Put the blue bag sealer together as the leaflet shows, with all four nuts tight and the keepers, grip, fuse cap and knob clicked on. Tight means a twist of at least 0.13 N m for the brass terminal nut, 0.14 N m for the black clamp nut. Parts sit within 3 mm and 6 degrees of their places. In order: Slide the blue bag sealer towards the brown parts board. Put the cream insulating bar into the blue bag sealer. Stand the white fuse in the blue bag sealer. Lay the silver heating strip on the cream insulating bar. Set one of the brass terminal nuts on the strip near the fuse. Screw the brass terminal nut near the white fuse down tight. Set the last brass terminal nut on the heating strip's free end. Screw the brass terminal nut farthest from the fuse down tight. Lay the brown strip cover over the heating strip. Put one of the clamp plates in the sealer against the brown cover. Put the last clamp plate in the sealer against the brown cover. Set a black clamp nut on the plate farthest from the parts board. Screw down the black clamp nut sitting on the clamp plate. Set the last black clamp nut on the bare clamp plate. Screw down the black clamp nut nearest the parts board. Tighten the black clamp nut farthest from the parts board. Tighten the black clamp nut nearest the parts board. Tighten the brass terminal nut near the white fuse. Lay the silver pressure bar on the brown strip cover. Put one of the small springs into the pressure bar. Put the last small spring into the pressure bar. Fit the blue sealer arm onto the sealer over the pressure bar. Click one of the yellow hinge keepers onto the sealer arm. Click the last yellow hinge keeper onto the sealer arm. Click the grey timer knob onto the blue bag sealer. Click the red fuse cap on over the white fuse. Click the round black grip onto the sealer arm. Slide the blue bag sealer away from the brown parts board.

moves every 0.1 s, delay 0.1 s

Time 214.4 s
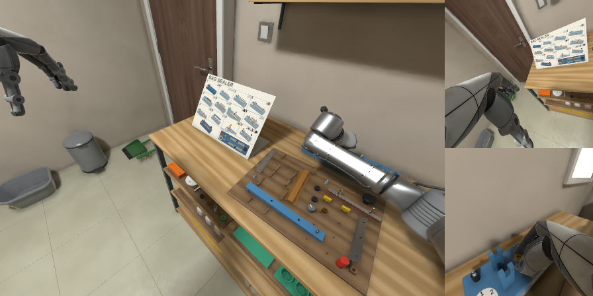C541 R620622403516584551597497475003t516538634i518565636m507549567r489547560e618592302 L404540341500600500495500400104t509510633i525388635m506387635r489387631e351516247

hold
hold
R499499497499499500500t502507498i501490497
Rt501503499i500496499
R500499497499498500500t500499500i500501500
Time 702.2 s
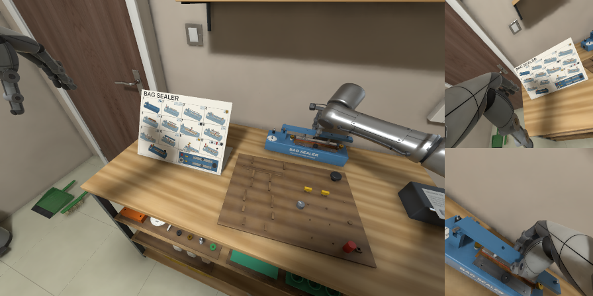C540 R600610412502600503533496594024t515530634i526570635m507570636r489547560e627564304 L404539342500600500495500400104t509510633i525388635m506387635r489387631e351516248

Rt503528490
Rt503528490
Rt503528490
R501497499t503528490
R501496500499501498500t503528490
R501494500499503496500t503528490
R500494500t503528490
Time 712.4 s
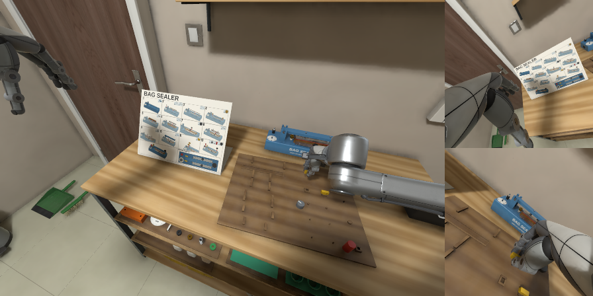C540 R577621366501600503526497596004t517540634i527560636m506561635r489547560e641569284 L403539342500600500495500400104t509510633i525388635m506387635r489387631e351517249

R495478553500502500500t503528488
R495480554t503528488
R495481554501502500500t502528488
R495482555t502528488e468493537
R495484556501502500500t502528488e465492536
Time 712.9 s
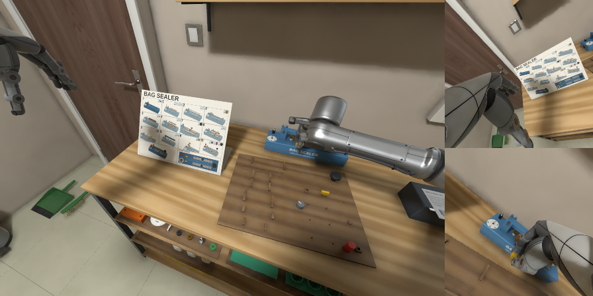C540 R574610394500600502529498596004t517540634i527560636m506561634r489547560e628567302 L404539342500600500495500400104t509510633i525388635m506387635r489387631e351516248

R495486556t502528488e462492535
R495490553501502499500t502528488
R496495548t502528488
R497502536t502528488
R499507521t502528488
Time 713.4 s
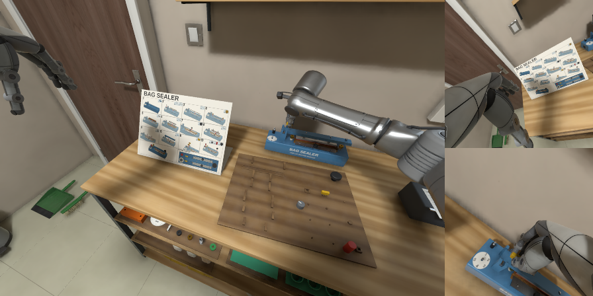C540 R571604422501600500532499595004t517540634i527560636m506561634r489547560e608563320 L404539342500600500495500400104t509510633i525388635m506387635r489387631e351516248

R501506509t502528488m500488495
R502502502502501500500t502528488i496484493
Rt502528488
Rt502528488m499488494
Rt502528488
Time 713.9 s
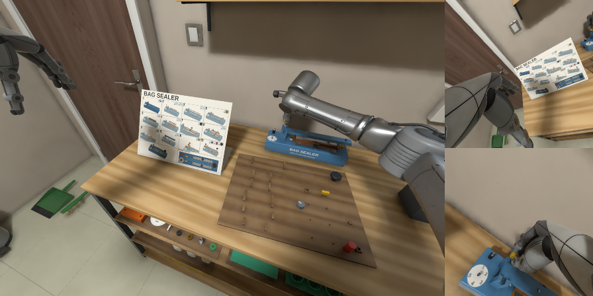C540 R571606428501600502533498595004t517540634i527560635m507561635r489547560e602564323 L404539342500600500495500400104t509510633i525388635m506387635r489387631e351516247

Rt502528488
Rt502528488
R502500498t502528488
Rt502528488
Rt502528488
Rt503528488
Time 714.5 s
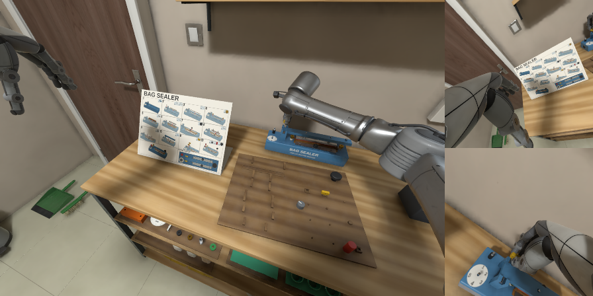C540 R571607428501600502533498595004t517540634i527560635m507561635r489547560e603564322 L404539342500600500495500400104t509510633i525388635m506387635r489387631e351516247

Rt503528488
R501501499t503528488
R501504498499499500500t503528488
R501506498t503528488
R500507498t503528488
R500505499t503528488
R501502499t503528488
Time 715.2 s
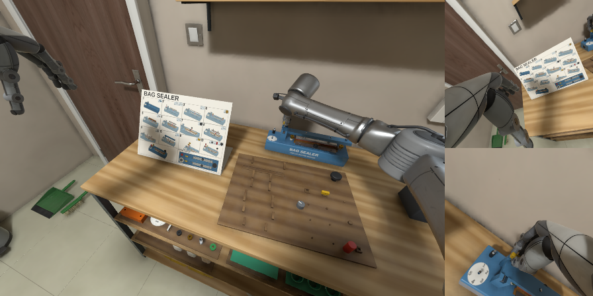C540 R571609428501600501532499595004t517540634i527560635m507561635r489547560e602565322 L404539342500600500495500400104t509510633i525388635m506387635r489387631e351516247

Rt503528488
Rt503528488
Rt503528488
Rt503528488
Rt503528488
Rt503528488
R501501499t503528488
R501503499t503528488
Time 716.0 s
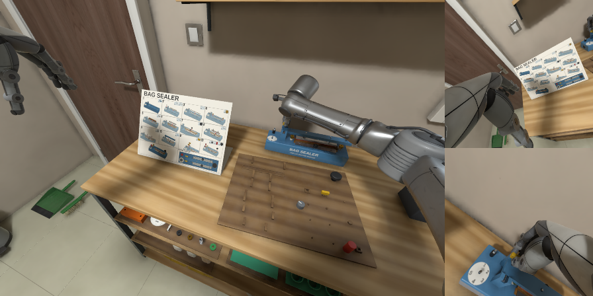C540 R571610428501600501532498595004t517540634i527560635m507561635r489547560e602566322 L404539342500600500495500400104t509510633i525388635m506387635r489387631e351516248

R501505499t503528488
R501507499t503528488
R501509499t503528488
R501510499t503528487
R501511499t503529487
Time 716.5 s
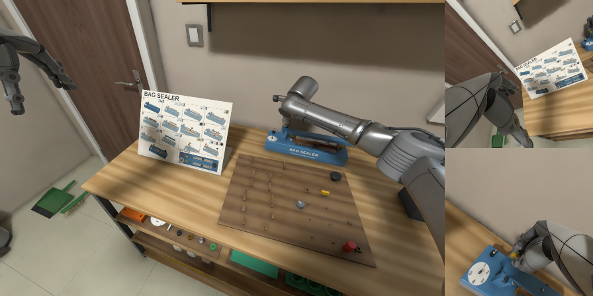C540 R571610429501600502532498595004t517540634i527559635m507561635r489547560e602567323 L404539342500600500495500400104t509510633i525388635m506387635r489387631e352516248

R501511499t503529488
Rt503529488
Rt503529488i496487495
Rt503529488
R501511498t503529488
Rt503529488
Rt503529488
Rt503529488
R501509499t503529488
R501506499t503529488
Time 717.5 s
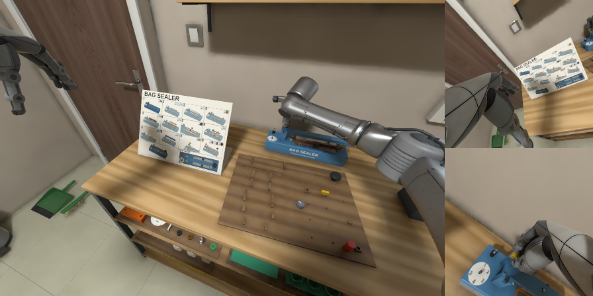C540 R571611429501600502532498595004t517539634i526559635m506560634r489547560e602567323 L404539342500600500495500400104t509510633i525388635m506387635r489387631e351517249

R501504499t503529488
R501501498t503529488
R501499498t503530488
R501498499t503529487
R501496499t503529487
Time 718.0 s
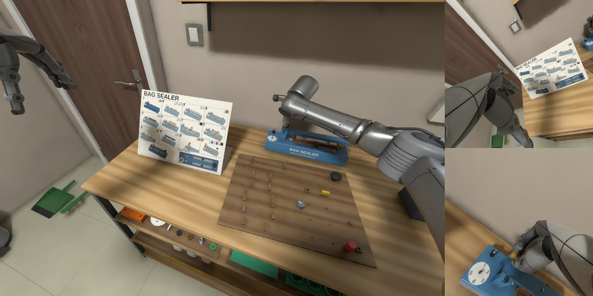C540 R571610428501600501532498595004t517539634i526559635m506560635r489547560e602566322 L404539342500600500495500400104t509510633i525388635m506387635r489387631e351517248

R501495498t503529487m499488494
Rt503529487
Rt503529488
Rt503529487
Rt503529487
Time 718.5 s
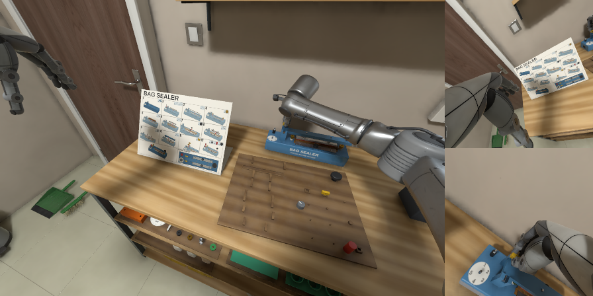C541 R571610428501600501532499595004t517540634i526560635m506561635r489547560e603566322 L404539341500600500495500400104t509510633i525388635m506387635r489387631e351516247

Rt503529487
Rt503529487
Rt502524491i497489496m500490495
Rt501509497i499496498m500496498
Rt500499500i501500500m499500500
Ri500501500m500501500
hold
Rt500500499i500501500m500501500
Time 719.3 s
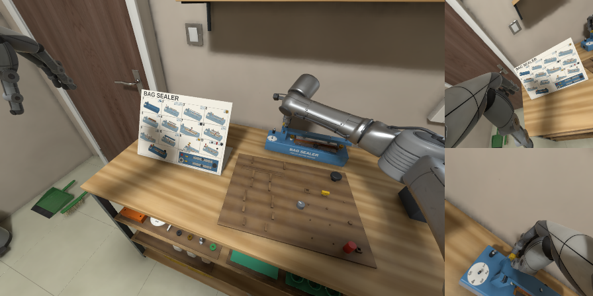C540 R571609428501600502532498595008t516537635i526561636m506562635r489547560e603566322 L404539341500600500495500400104t509510633i525388635m506387635r489387631e352516247

Rt500498499i500502499m500502499
Rt499494499i500507499m500507499r500499503
Rt499494500i500507500r500499505
Rt499497501m501504501r500499506
Rr500499506
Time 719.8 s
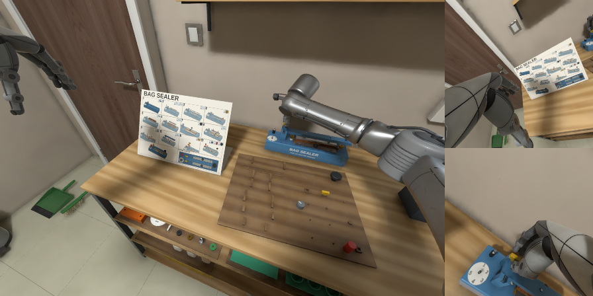C540 R571609428501600501532498595021t516532634i526568635m506569635r489546564e602566322 L404539342500600500495500400104t509510633i525388635m506387635r489387631e351516247

Rr500498505
Rr500498504
hold
R501498499
R501491499
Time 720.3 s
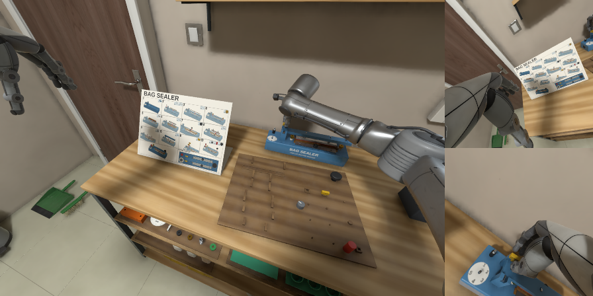C540 R571609428501600501532499595021t515532635i526569635m507570635r489543571e602566322 L404539342500600500495500400104t509510633i525388635m506387635r489387631e351516247

R501483497e501490500
R505480483e516489491
R510483465
R514492452500499500500
R516502446500498500500
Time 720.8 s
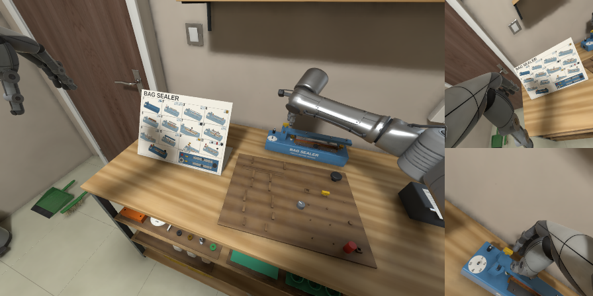C540 R574602416501600502531497595021t515532635i526569635m507570636r489543571e614562315 L404539342500600500495500400104t509510633i525388635m506387635r489387631e352516247

R516510444e542504462
R516514444499499501500
R515516445499499501500
R515517445499498501500
R516518445
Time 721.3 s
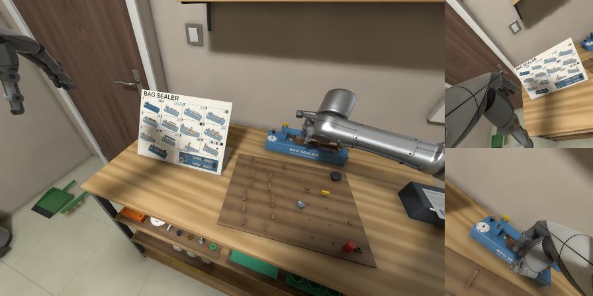C540 R581608391501600504529496596021t515532635i526569635m507570635r489543571e631564299 L404539342500600500495500400104t509510633i525388635m506387635r489387631e351516248

R516519446499499500500e527497458
R515520446500499500500
R514521447
R514522449499498500500
R512522454
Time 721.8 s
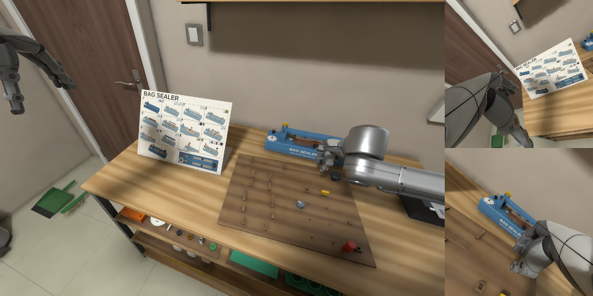C540 R589618364501600505527495596021t515532635i526569635m507570636r489543571e645564277 L403539342500600500495500400104t509510633i525388635m506387635r489387631e351517248

R509519464
R506514477
R504508488
hold
hold
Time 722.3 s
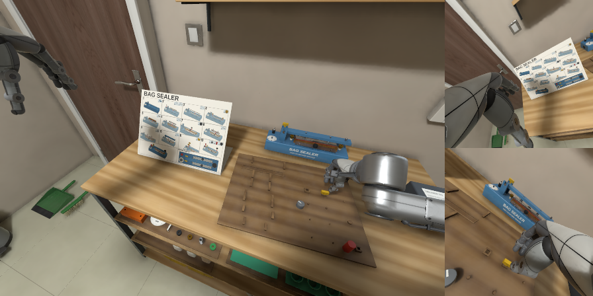C540 R593625351501600504526496596021t515532635i526569635m507570636r489543571e650562263 L403539342500600500495500400104t509510633i525388635m506387635r489387631e351517249

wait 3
R499499499
hold
R499499500
hold
R500499499
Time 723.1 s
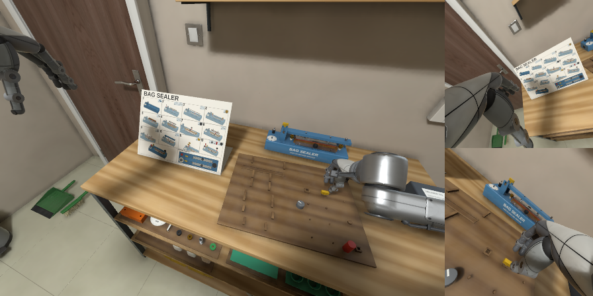C540 R593625351501600504526496596021t515532635i526569635m507570636r489543571e650562264 L403539342500600500495500400104t509510633i525388635m506387635r489387631e351517249

hold
R500503499501499500500
R500508500
R500512500
R500513500500499501500
R501513499e498505502
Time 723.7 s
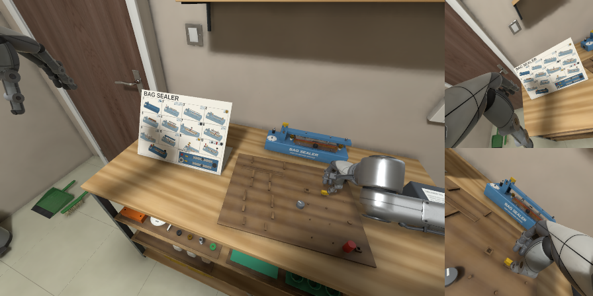C540 R592629352501600504525496597021t515532635i526569635m507570636r489543571e650565263 L403539342500600500495500400104t509510633i525388635m506387635r489387631e351517249

R501513499
R500512499
R500511499
R500506499
hold
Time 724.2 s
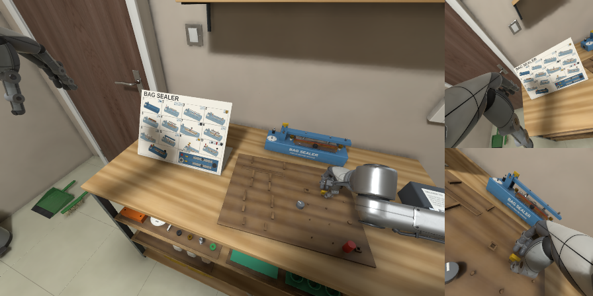C540 R593635352500600504524496597021t515532635i526569635m507570636r489543571e649568264 L403539342500600500495500400104t509510633i525388635m506387635r489387631e351517248

hold
Rt501503500i500498500m500498500
Rt501507500i500495500m500495500
Ri500495500m500495500
Rt501506500i500494500m500494500
Rt501506500i500494500m500494500
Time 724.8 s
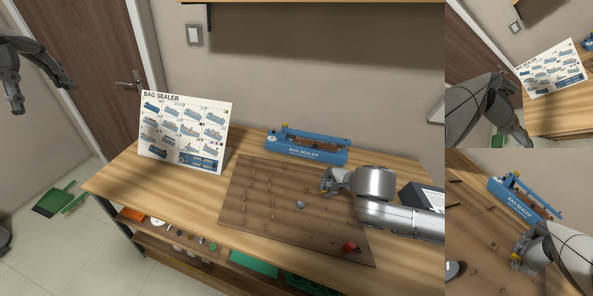C540 R593636352500600504524496597012t516537635i526565636m507565636r489543571e649568263 L403539342500600500495500400104t509510633i525388635m506387635r489387631e351517248

Rt500502500i499494500m500494500
Rt501507498i499497499m500498499
Rt502518493i498493497m499494496r500500498
Rt503529488i498489495m499490494r500500497
Rt504531486i497486494m499487493r500500497
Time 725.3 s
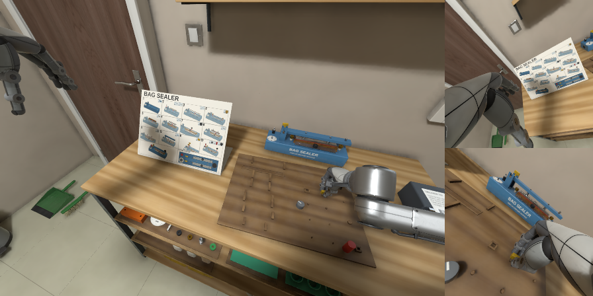C540 R593636352500600504524496597005t517540635i526561636m507561635r489543570e649568263 L403539342500600500495500400104t509510633i525388635m506387635r489387631e351517248

Rt503529487r500500497
R500496500t503529487r500500497
R500491500t503529487r500500497
R500486499t503529487r500501497
R500483499t503528488r500501497
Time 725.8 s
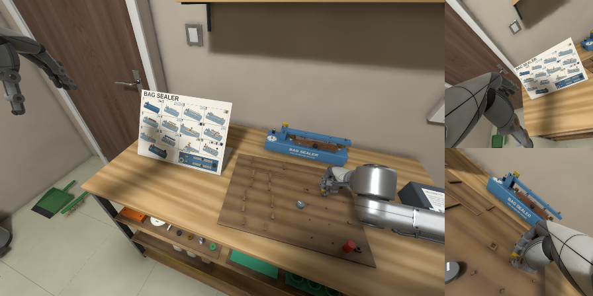C540 R593633352500600504524496597004t517541634i526561636m507561635r489543565e649567263 L403539342500600500495500400104t509510633i525388635m506387635r489387631e351517248

R500484499t503528488r500501497
R500487499t503528488
R500493499t503528488r500501498
Rt503528488
Rt502528488r500502499
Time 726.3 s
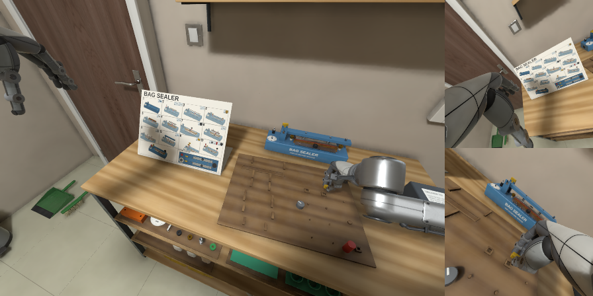C540 R593628352500600504524496597004t517541634i526561636m507561635r489545561e650563263 L403539342500600500495500400104t509510633i525388635m506387635r489387631e351517248

R500499499t502528488
R500498500t502528488
R498495505t502528488
R495491513500501500500t502528488
R490486525t502528488
R486481536500501500500t502528488
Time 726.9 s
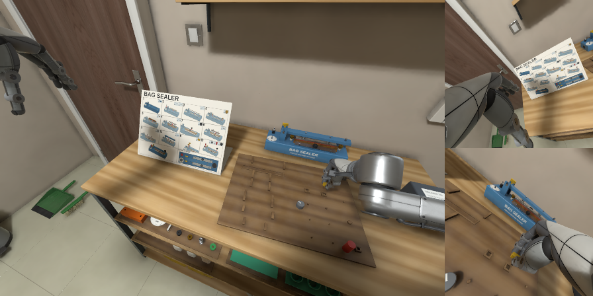C540 R592626355500600504525496597004t517541634i526561636m507561635r489547560e649564266 L403539342500600500495500400104t509510633i525388635m506387635r489387631e351517249

R483478544500502499500t502528488e482505544
R482478547500502499500t502528488
R481478548500502500500t502528488
R481479548t502528488
R481479549500501500500t502528488
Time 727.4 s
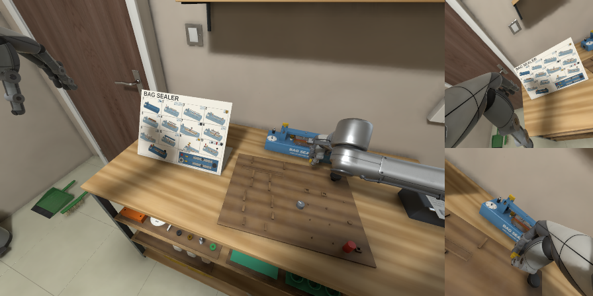C540 R583616377501600503528497596004t517541634i526561636m507561635r489547560e639567287 L404539342500600500495500400104t509510633i525388635m506387635r489387631e351517248

R481481549500502500500t501528488
R481482550t501528488e465496542
R481484550501502499500t501528488e463495539
R482487548501502499500t501528488e461495537
R484491544t501528488
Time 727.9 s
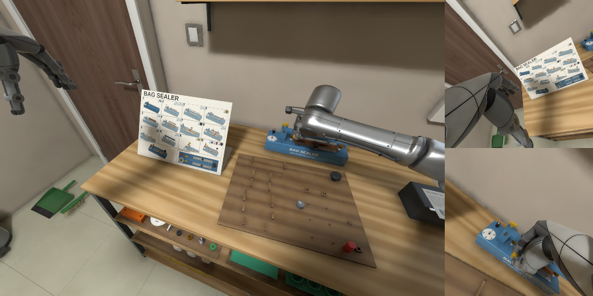C540 R573607403500600501530499595004t517541634i526561636m507561635r489547560e622565308 L404539342500600500495500400104t509510633i525388635m506387635r489387631e351516248

R488498533502501500500t501528488
R493504520502501500500t501528488
R498505509t501528488
Rt501528488
Rt501528488
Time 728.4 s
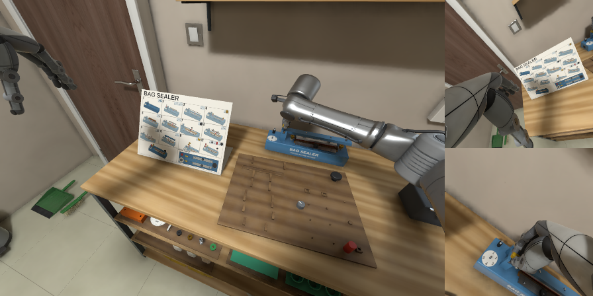C540 R567606418501600502532498595004t517541634i526561636m507561635r489547560e609565318 L404539342500600500495500400104t509510633i525388635m506387635r489387631e351516247

Rt501528488
R501500499t501528488
Rt501528488
R502500499t500528488
Rt500528488
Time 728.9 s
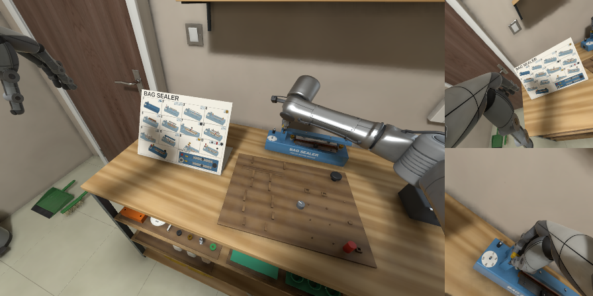C540 R567607418501600502532497595004t517541634i526561636m507561635r489547560e609565318 L404539342500600500495500400104t509510633i525388635m506387635r489387631e351516248

Rt500528488
Rt500528488
Rt500528488
Rt500528488
R501501498t500528488
R501504498t500528488
R501506498t500528488
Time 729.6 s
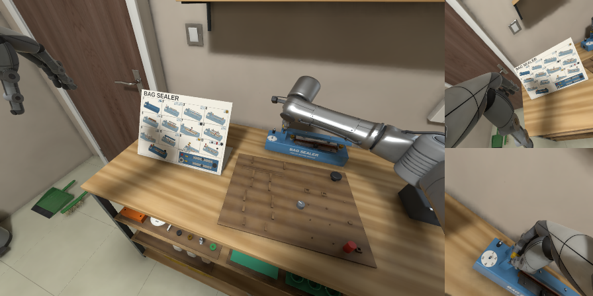C540 R567607418501600503532497595004t517541634i526561636m507561635r489547560e609566318 L404539342500600500495500400104t509510633i525388635m506387635r489387631e351516248

R500507499500500501500t500528488
R500506499t500528488m499488494
Rt500528488
Rt500528488
R501505499t499528488
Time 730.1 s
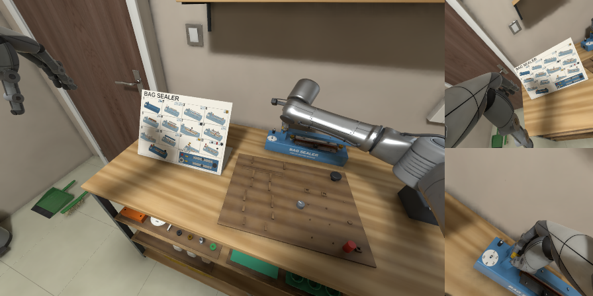C540 R567609418500600503532497595004t517541634i526561636m506560634r489547560e609567318 L404539342500600500495500400104t509510633i525388635m506387635r489387631e351516248

Rt499528488
Rt499528488i497485494
Rt499528488
Rt499528488
R501499499t499528488
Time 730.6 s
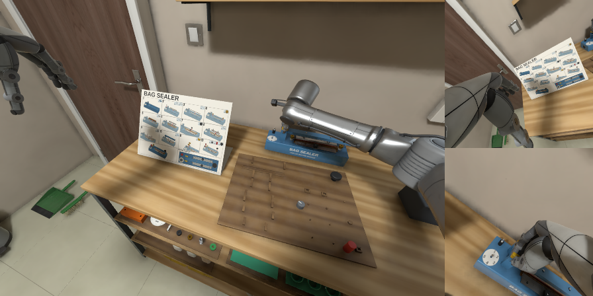C540 R567610418500600503532497595004t517541634i526561636m506561635r489547560e609567318 L404539342500600500495500400104t509510633i525388635m506387635r489387631e351516248

R501497499499500500500t499528488
R501495499t499528488
Rt499528488
Rt498528488
Rt498528488
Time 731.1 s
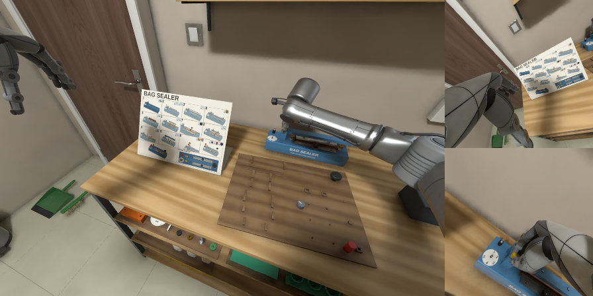C540 R567609418500600502532498595004t517541635i526561636m506561635r489547560e609567318 L404539342500600500495500400104t509510633i525388635m506387635r489387631e351516248

Rt498528488
Rt498528488
Rt498528488
Rt498528488
Rt498528488
Rt498528488
Rt498528488
R501501498t498528488
R501504498501500500500t497528488
Rt497528488
R501502499t497527488
Rt497527488m500489495
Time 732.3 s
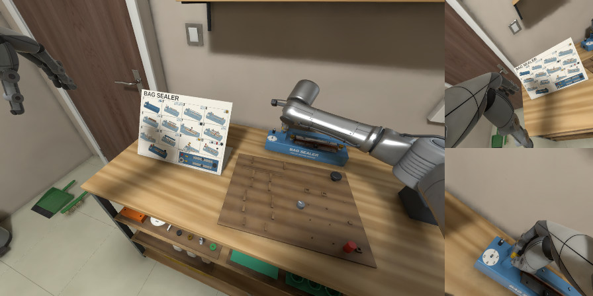C540 R567610418500600503532497595004t517541634i526561636m506561635r489547560e609568318 L404539342500600500495500400104t509510633i525388635m506387635r489387631e351516248

Rt497528488
Rt497528488
Rt497528488
Rt497528488
Rt497528488
R501503499t497528488
R501505499t497527488
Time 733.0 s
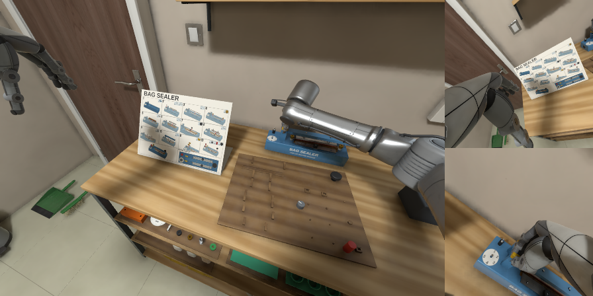C540 R567610418500600503532497595004t517540634i526561636m507561635r489547560e609568318 L404539342500600500495500400104t509510633i525388635m506387635r489387631e351516248

R501506499t497528488
R501508499t497528488
R501510499t497528488i497486494
R501511499t497528488
R501511498t496527488
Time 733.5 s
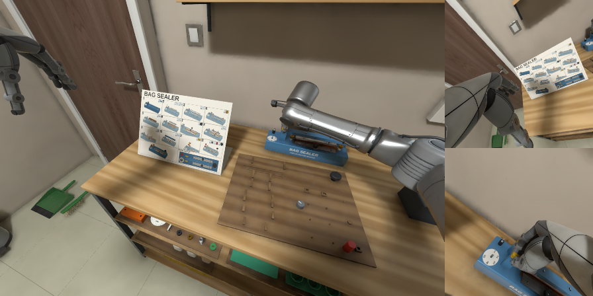C540 R567610419500600503532497595004t517540634i526561635m507561635r489547560e609568318 L404539342500600500495500400104t509510633i525388635m506387635r489387631e351516249

R501512498t503529487m499488494
Rt503529487
Rt503529487
Rt503529487
Rt503529488
R501511499t503529488
R501509499t503529488
R501506498t503529488i497487495
R501503498t503529488
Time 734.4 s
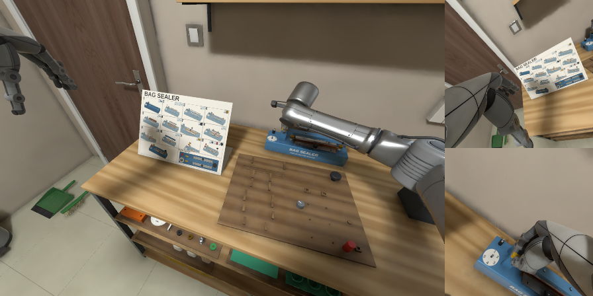C540 R567611419500600503532497595004t517540634i526560635m508560634r489547560e609569319 L404539342500600500495500400104t509510633i525388635m506387635r489387631e351517249

R501501498t503529487
R501499498t503529487
R501498498t503529487
R501497499t503529488
R501496499t503529487i497486494
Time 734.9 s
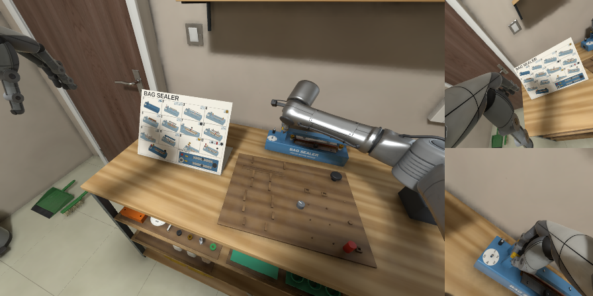C540 R567610418500600502532498595004t517541634i526561635m508561635r489547560e609568318 L404539342500600500495500400104t509510633i525388635m506387635r489387631e351516248

Rt503529487
Rt503529487
R501496498t503529487
Rt503529487
Rt503529487m498487493
Rt503529487
Rt502521492i498490496m499491495
Rt501506498i499497499m500497499
Rt500499500i500501500m501500500
Rm501500500
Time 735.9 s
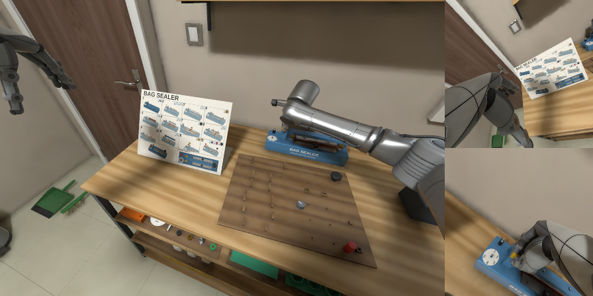C541 R567610418500600502532498595006t517539635i526562636m507562635r489547560e609568317 L404539341500600500495500400104t509510633i525388635m506387635r489387631e351516247

Rm500501500
Rt500500499i500501500
Rt500497500i500503500m500503499
Rt499495499i500505499m500504499r500498504
Rt499496500i500503500r500499505
Rt500498500i500501500m499501500r500499506
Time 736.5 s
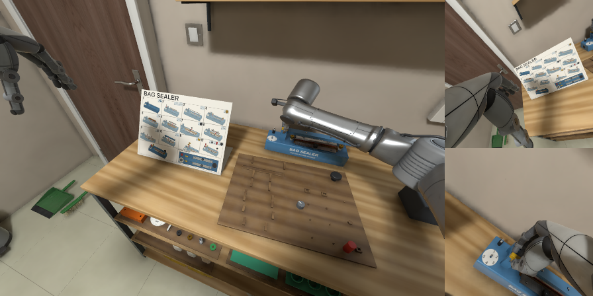C540 R567609418500600502532498595014t516536634i526566635m508566635r489546561e609568318 L404539342500600500495500400104t509510633i525388635m506387635r489387631e351516247

Rr500499506
Rt500501500
Rr500499504
Rr500499502
R501497499
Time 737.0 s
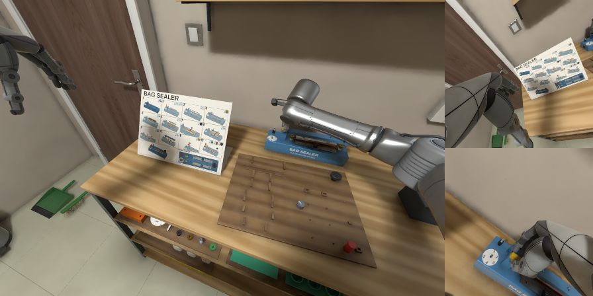C540 R567609418500600502532498595016t516534634i526567635m507567635r489544570e609568318 L404539342500600500495500400104t509510633i525388635m506387635r489387631e351516248

R501490499e499492502
R501482495500498500500
R500480480500488500500
R500483464500478500500
R501493451500470501500
